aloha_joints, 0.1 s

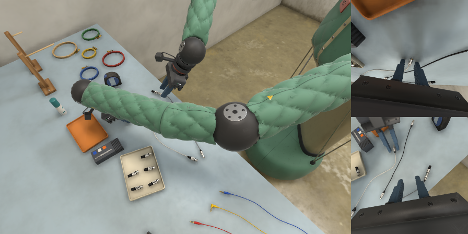R joints 106 -3 -116 91 -109 56 85, 775 308 895, 49 17 -85, 34 -94 0, 32. L joints 83 38 -96 55 109 -103 37, 909 407 817, -47 -17 -87, 34 -94 0, 25. Torso joints 612. Camera 604 818 1527, 13 -53 -84, -98 -19 -3
[1.454, 0.662, -1.670, 0.956, 1.900, -1.790, 0.652, 0.22, 1.848, -0.053, -2.032, 1.584, -1.903, 0.969, 1.487, 0.29, 0.612]

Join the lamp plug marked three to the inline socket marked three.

[1.477, 0.690, -1.650, 0.978, 1.912, -1.821, 0.688, 0.27, 1.835, -0.072, -2.026, 1.533, -1.887, 0.967, 1.453, 0.29, 0.612]
